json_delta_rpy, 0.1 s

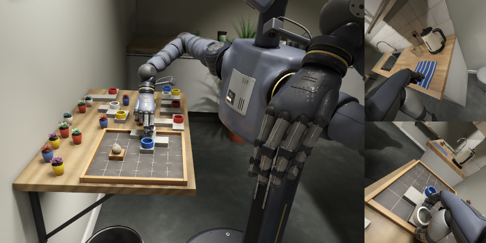R 332 -255 906, 1 4 -100, 31 95 4, 52, tips 15 13 124, 24 80 125, 6 80 125, -10 41 65, -22 39 58. L 316 412 1190, 0 0 -100, -90 -44 0, 96, tips 15 12 123, 21 -106 124, 4 -106 125, -13 -107 122, -28 -104 102. Camera 591 691 1410, -35 -83 -43, -93 36 6

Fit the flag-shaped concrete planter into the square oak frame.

{"right": {"position": {"x": -0.4, "y": -0.9, "z": 2.9}, "grip": 0.55, "thumb": {"thumb_x": 0.1, "thumb_y": -2.1, "thumb_z": 0.0}, "index": {"index_x": -0.7, "index_y": 1.8, "index_z": 0.2}, "middle": {"middle_x": 0.0, "middle_y": 2.6, "middle_z": 0.0}}}
